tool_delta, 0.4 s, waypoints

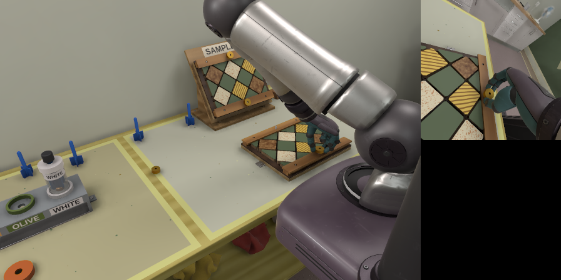R 315 556 813, 0 100 0, 100 0 4, 20, tips 15 29 124, 24 64 125, 6 64 125, -10 43 56, -22 42 51. Base. Camera 610, -2 53 84, 100 4 0

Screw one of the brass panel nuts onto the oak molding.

R501499498500500464519t500488500i500512500m500511500r500499502l500500500 B500500500
